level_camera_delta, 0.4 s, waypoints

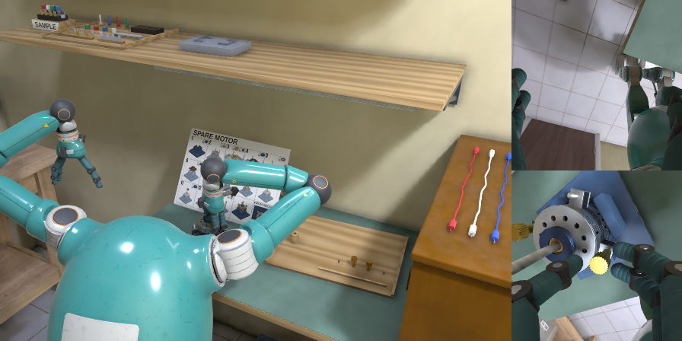R -138 832 1241, -8 95 29, 51 29 -81, 27, tips 0 -22 145, 12 23 146, -12 21 147. L -565 720 1312, 0 100 0, 98 0 -22, 126, tips 0 75 145, 12 -74 147, -12 -74 147. Camera 1815, 0 46 89, 100 0 0

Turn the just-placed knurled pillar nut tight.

R500500498508399469501t500500500i500499500m500500499 L500500500500500500500
